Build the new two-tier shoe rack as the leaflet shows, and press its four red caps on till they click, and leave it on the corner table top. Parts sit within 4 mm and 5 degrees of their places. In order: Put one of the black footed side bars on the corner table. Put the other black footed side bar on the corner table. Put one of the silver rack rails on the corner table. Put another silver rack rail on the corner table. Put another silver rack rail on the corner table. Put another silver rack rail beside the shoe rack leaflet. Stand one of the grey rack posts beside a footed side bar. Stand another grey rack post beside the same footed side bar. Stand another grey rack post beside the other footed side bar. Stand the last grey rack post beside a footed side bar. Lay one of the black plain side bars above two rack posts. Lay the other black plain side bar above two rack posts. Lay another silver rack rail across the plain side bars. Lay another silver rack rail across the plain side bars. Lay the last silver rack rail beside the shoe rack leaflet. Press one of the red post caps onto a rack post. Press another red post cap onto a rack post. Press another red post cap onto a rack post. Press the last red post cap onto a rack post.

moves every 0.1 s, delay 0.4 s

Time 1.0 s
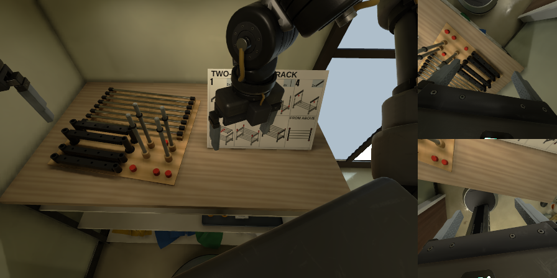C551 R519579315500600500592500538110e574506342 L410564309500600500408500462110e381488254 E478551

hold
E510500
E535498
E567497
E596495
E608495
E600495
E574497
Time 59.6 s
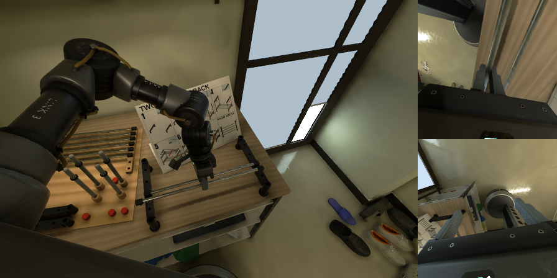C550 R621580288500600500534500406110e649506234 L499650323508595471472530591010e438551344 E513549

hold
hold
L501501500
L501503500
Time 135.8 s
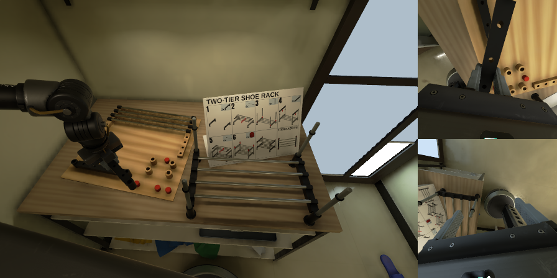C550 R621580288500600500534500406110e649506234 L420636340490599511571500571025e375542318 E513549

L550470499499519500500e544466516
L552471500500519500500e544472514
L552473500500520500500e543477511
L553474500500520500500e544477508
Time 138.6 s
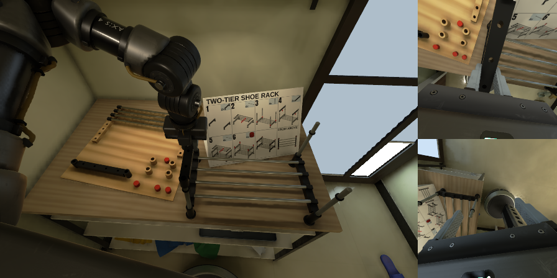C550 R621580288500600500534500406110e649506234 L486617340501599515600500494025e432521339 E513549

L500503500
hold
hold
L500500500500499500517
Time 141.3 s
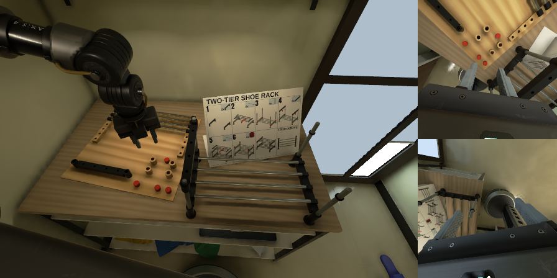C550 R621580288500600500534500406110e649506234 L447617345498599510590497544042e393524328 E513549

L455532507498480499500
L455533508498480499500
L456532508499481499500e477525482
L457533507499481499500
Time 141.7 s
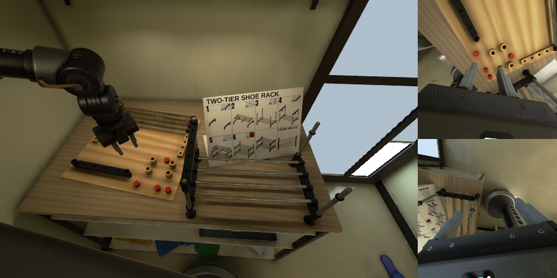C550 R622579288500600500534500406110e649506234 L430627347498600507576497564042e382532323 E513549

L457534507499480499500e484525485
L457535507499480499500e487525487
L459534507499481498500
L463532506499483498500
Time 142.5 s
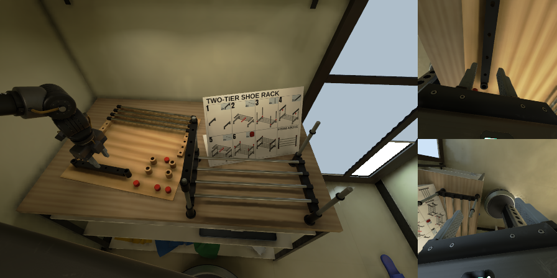C550 R622579288500600500534500406110e649506234 L393655353500600501530499596042e366552310 E513549

hold
hold
hold
L501511499
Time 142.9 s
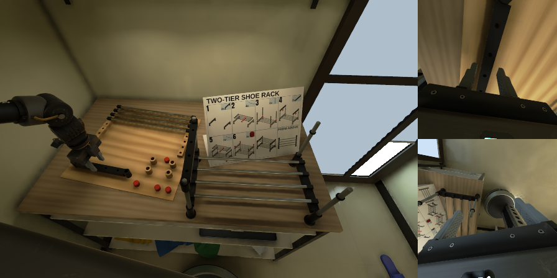C550 R621579288500600500534500406110e649506233 L387662355500600500521500598042e366556310 E513549

L501522499
L501524500
L500519500
L500511500
hold
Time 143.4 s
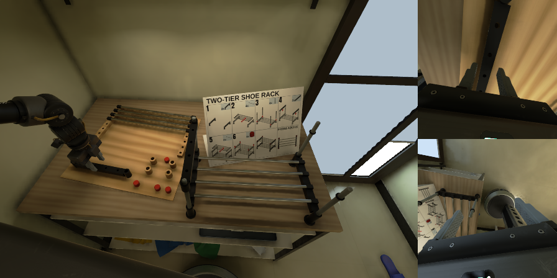C550 R621579288500600500534500406110e649506234 L387665354500600500521500598042e367558311 E513549

hold
L500499500500499500460
L500500500500499500460
L500500500500500500462
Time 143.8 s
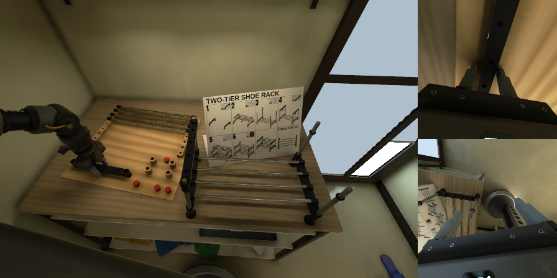C550 R621579288500600500534500406110e649506233 L387672354500600500521500598042e369561312 E513549

hold
hold
hold
hold
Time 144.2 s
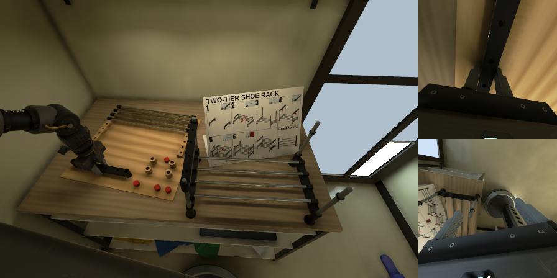C550 R621579288500600500534500406110e648506234 L387672355500600500520500598025e369561312 E513549

hold
L500494500
L502488500
L511481501500503500500
L523476501500507500500
L534469502500511500500e507482510
L539464502499512500500e510481513
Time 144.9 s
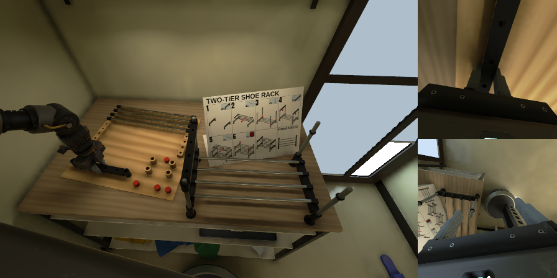C550 R621579288500600500534500406110e649506233 L387670354500600500520500598025e368560311 E513549

L541462503499512500500e512480514
L541462502499513500500e513481514
L540461502500513500500
L539462502500512500500
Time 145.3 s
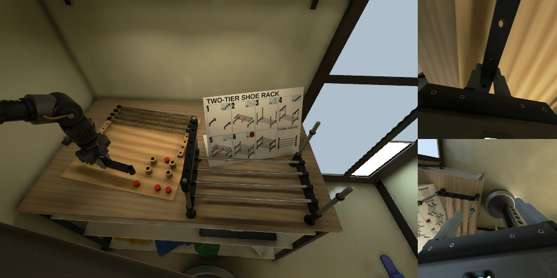C550 R621580288500600500534500406110e649506234 L400658355500600500533499594025e370554314 E513549

L540462502499512500500
L541462502499513500500
L543462503500513500500
L543463503500513500500e532467517
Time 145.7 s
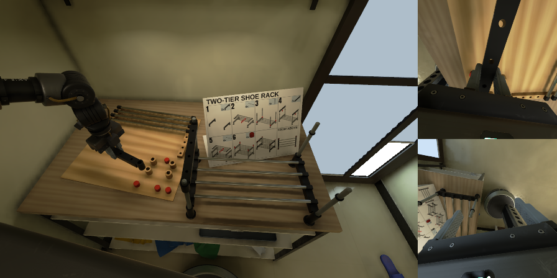C550 R621580288500600500534500406110e649507234 L416642356500600501550499587025e375546320 E513549

L543465502499512500500e534466516
L544465502500510500500e535466513
L545467502500507500500e538469512
L546468502e539470510
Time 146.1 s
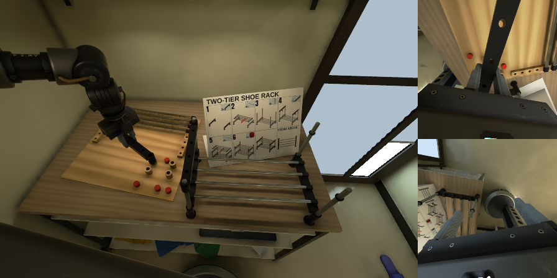C550 R621580288500600500534500406110e649506234 L432628357500600500564500577025e383540325 E513549

L547471502
L548473502e542477507
L549476503e545475505
L546479502e543480503
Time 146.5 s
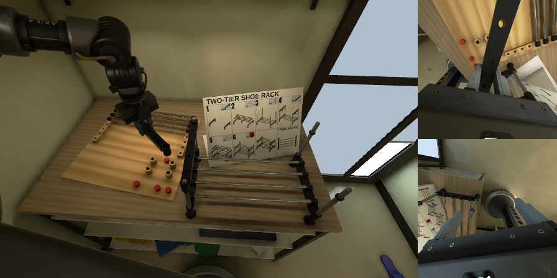C550 R621580288500600500534500406110e649506234 L453612358500600500573500568025e402522332 E513549

L536484502e532489502
L524491501e521494501
L511495501
hold
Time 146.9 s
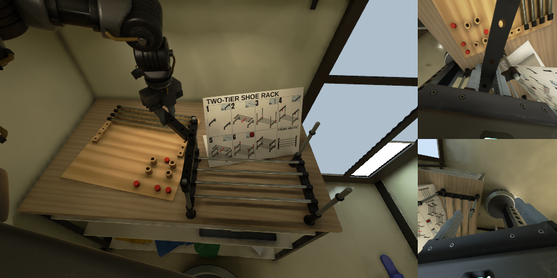C550 R621580288500600500534500406110e649506234 L473602359500600500573500569025e420513334 E513549

L499500500
hold
hold
B500500496
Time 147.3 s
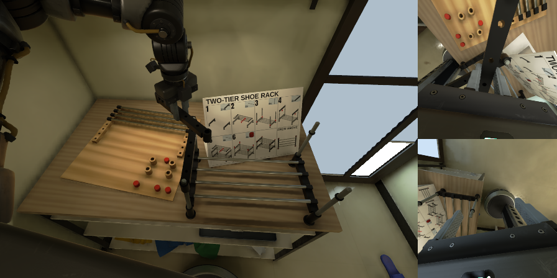C550 R621580288500600500534500406110e649506234 L479599360500600500573500569025e426511335 E513549

B500500486
B500500470
R501500498 L502499499 B500500455
B500500442
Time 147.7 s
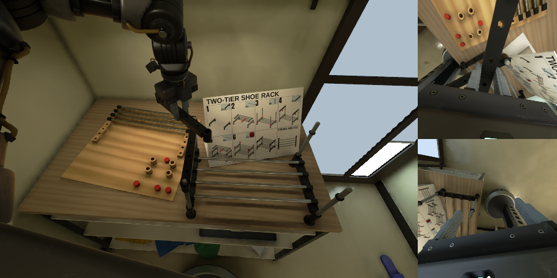C550 R621580288500600500534500406110e649506234 L479600360500600500573500569025e426511335 E513549

B500500434
R502500498 L502499499 B500500430
B500500430
B500500434
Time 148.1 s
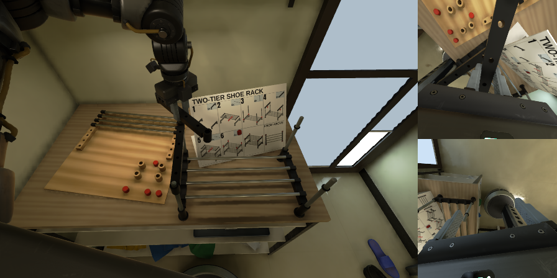C550 R622579288500600500534500406110e649506237 L480600360500600500573500569025e424511333 E513549

B500500441
B500500451
B500500466
R499500501 B500500482
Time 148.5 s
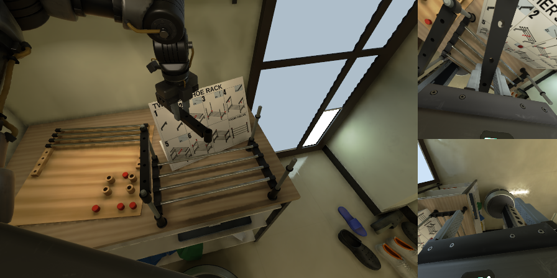C550 R622580288500600500534500406110e649507233 L480600360500600500573500569025e426511335 E513549

L497500501
R497499502 L496500501
hold
hold
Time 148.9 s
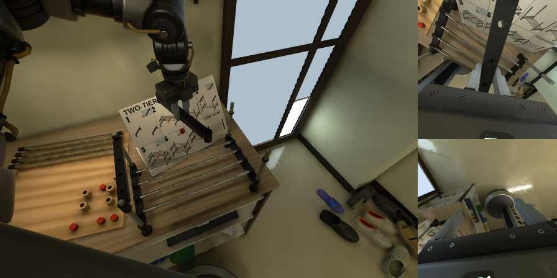C550 R622580288499600500534500406110e648507233 L480599360500600500573500569025e426511335 E513549

hold
hold
hold
hold
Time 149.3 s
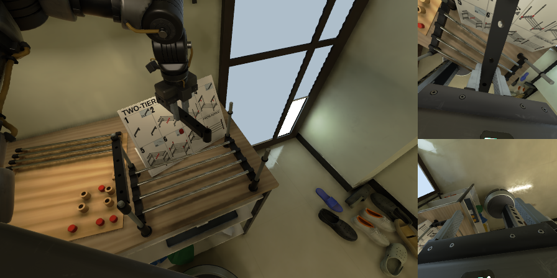C550 R622579288500600500534500406110e649506233 L479600360500600500573500569025e426511335 E513549

hold
L507500500
L517500500
L529499501
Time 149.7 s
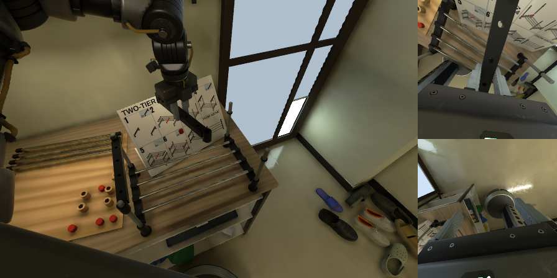C550 R622580288500600500534500406110e649506234 L479600360500600500573500569025e426511335 E513549

L537500502
L541500503500501500500
L542501503500502500500
L544501503500507500500
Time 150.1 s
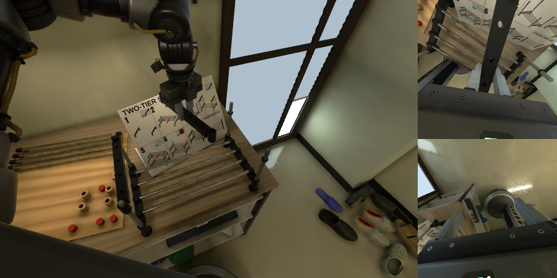C550 R622579288500600500534500406110e649506234 L484600360500600500573500568025e429512335 E513549

L547502502500512500500
L550502502501515499500e551501490
L551502503501515499500
L547503503501514500500
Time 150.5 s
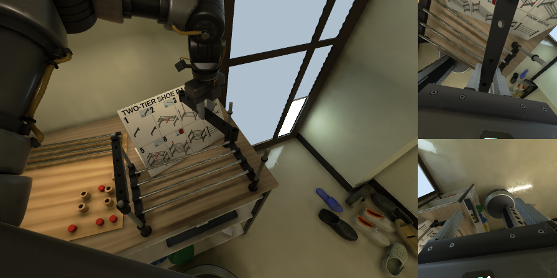C550 R622580288500600500534500406110e649506234 L501600361500600499574501567025e445513336 E513549

L543505502500513500500
L532507502500510499500
L520507501500506499500
L508504501
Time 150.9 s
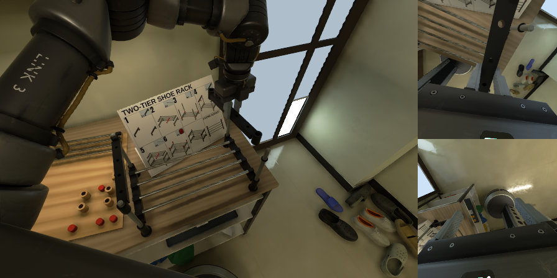C550 R621580288500600500534500406110e648506234 L524601363500600500588501547025e472515331 E513549

hold
hold
hold
hold
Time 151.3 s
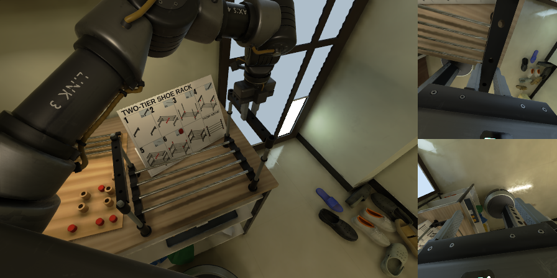C550 R621580288500600500534500406110e648506234 L534604363500600499592500538025e483520327 E513549

L500503500
L500506501
L500508501
L500509500501500500500
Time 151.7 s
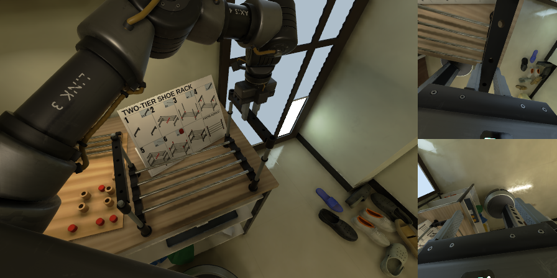C550 R622579288500600500534500406110e649506234 L534604363500600499592500538025e483520327 E513549

L500510499
L500510499
L500511500
L499514500
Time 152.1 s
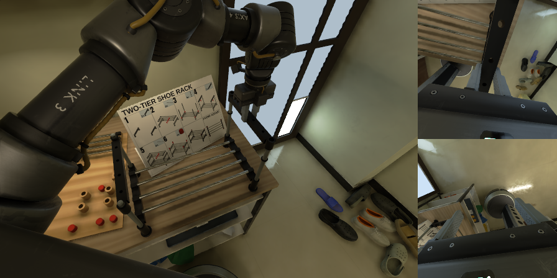C550 R622579288500600500534500406110e649506233 L534607363500600500592500538025e483522328 E513549

L499517500
L500517500
L500516500
L500513500
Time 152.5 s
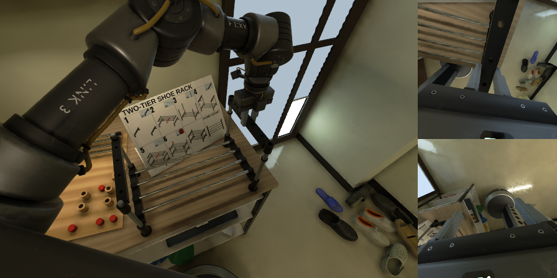C550 R622579288500600500534500406110e649506234 L534611363500600500592500538025e483524329 E513549

L500509500
L500505500
L500502500
hold
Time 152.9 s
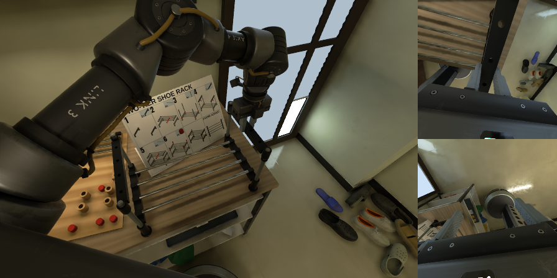C550 R622579288500600500534500406110e649506233 L534618363500600500592500539025e483529330 E513549

hold
L500500500
hold
hold
hold
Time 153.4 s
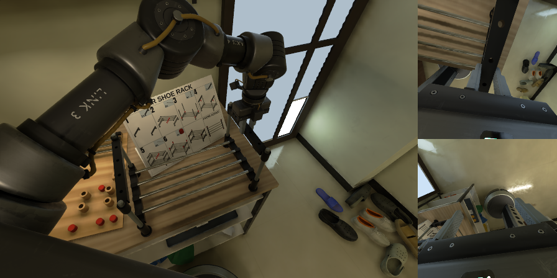C550 R622579288500600500534500406110e649506234 L534620363500600500592500538025e484530330 E513549

hold
hold
hold
hold
L500500500500500500517
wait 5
L499495500
L499489500
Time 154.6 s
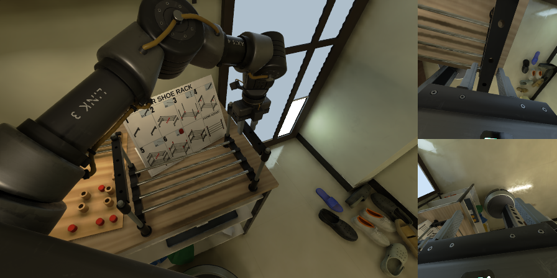C550 R622579288500600500534500406110e649506234 L534620363500600500592500538042e484530330 E513549

L500481500
L498477500500500500482
L488480502
L475485504500499500500
L461489506500494500500
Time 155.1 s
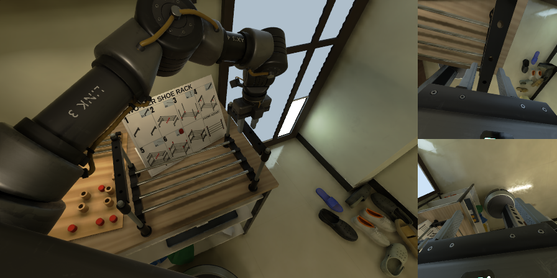C550 R622579288500600500534500406110e649506233 L534617363500600500592500538042e483529330 E513549

L451490508501489500500
L448491509501485499500
L451491508502484499500
L454492507501485499500e453491506
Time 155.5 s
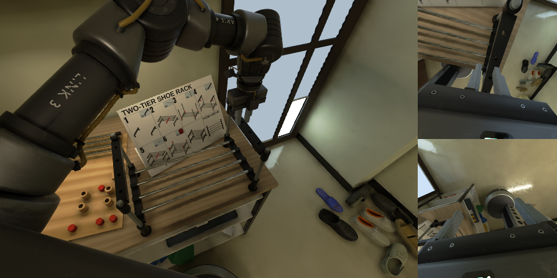C550 R621580288500600500534500406110e648506234 L527610365500600501592500540024e477523331 E513549

L459494506501488499500
L467496505
L476497503
L487498502
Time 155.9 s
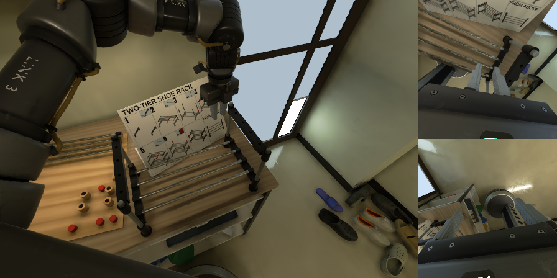C550 R622579288500600500534500406110e649506233 L505606368502600503580497560024e452518337 E513549

hold
hold
hold
hold
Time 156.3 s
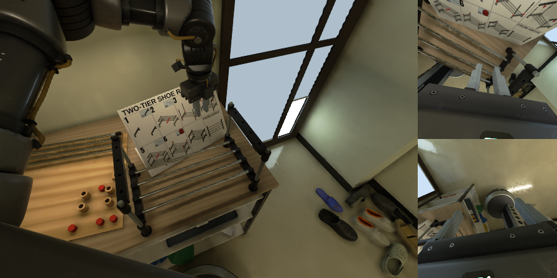C550 R622579288500600500534500406110e649506234 L494604370502600504576496564024e442516338 E513549

L499500500500499500500 B500500501
B500500511
B500500528
B500500545
